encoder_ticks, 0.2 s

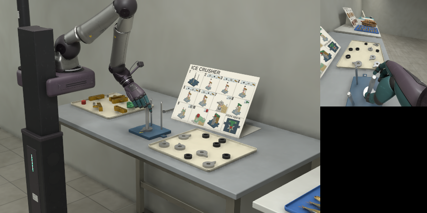R joints 66 57 36 139 49 -72 21, 316 -249 129, 41 -16 -90, -35 -94 1, 38, tips 16 10 124, 15 83 126, 7 44 73, -10 40 63, -21 39 58. Torso joints 860. Base. Camera -1142 -1862 813, 66 69 -30, 72 -69 0
2797,2693,2462,3625,2605,1231,2286,38,16,10,124,15,83,126,7,44,73,-10,40,63,-21,39,58,860,0,0,2048

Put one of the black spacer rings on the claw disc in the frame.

2862,2498,2566,3659,2753,1340,2175,38,15,11,124,15,83,126,7,44,74,-10,39,65,-21,40,59,860,0,0,2048
